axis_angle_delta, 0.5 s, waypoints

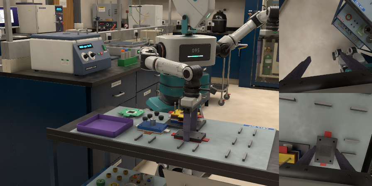R 631 -321 22, 0 0 -100, 65 -76 0, 80. L 336 355 256, 0 0 -100, 0 -100 0, 128. Base. Camera 1742 -1033 521, -89 39 -24, 40 92 1

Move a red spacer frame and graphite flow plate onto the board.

right position: 0.0 0.0 -0.1; rotation: 0.05 -0.41 0.91 0.5; gripper: 9.4
left position: 0.0 0.0 0.0
base: 0.0 0.0 0.0
